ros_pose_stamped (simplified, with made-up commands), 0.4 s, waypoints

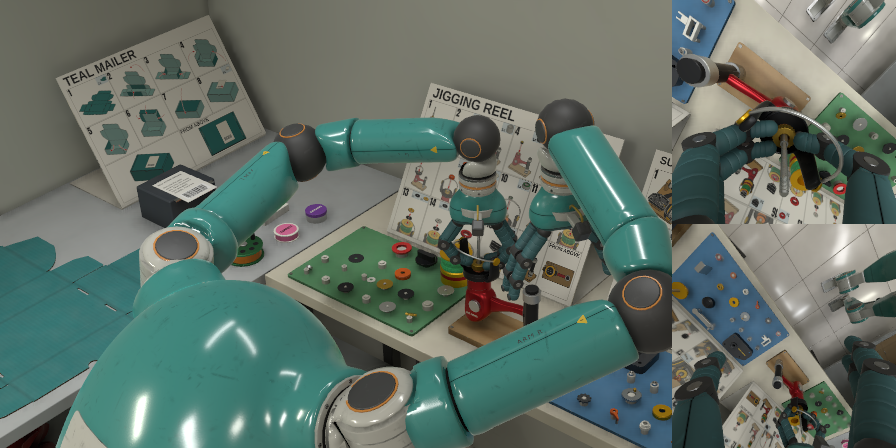R 482 -157 254, 1 0 -100, -90 43 0, 126, tips 0 -75 146, 12 74 147, -12 74 147. L 563 82 122, 0 -1 -100, -66 75 0, 15, tips 0 18 130, 12 -14 131, -12 -15 132. Base. Camera -537 -1011 1153, 51 69 -52, 77 -63 -8
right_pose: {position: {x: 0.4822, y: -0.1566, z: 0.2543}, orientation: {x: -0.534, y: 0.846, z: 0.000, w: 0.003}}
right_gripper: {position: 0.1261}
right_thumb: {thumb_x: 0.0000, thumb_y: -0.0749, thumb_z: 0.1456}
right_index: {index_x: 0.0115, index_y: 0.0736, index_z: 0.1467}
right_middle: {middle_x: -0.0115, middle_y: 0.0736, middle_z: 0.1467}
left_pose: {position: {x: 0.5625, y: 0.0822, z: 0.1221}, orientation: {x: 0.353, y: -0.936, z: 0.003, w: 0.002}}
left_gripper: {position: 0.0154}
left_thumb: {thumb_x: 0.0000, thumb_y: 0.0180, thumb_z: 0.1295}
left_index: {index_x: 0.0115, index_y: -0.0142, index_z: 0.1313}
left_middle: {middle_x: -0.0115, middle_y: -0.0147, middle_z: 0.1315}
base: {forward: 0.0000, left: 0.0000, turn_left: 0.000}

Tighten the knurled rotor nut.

right_pose: {position: {x: 0.4821, y: -0.1564, z: 0.2538}, orientation: {x: -0.534, y: 0.846, z: 0.000, w: 0.005}}
left_pose: {position: {x: 0.5623, y: 0.0833, z: 0.1219}, orientation: {x: 0.356, y: -0.935, z: 0.002, w: 0.002}}
left_gripper: {position: 0.0265}
left_thumb: {thumb_x: 0.0000, thumb_y: 0.0240, thumb_z: 0.1296}
left_index: {index_x: 0.0115, index_y: -0.0213, index_z: 0.1315}
left_middle: {middle_x: -0.0115, middle_y: -0.0213, middle_z: 0.1318}
base: {forward: -0.0002, left: 0.0001, turn_left: 0.000}
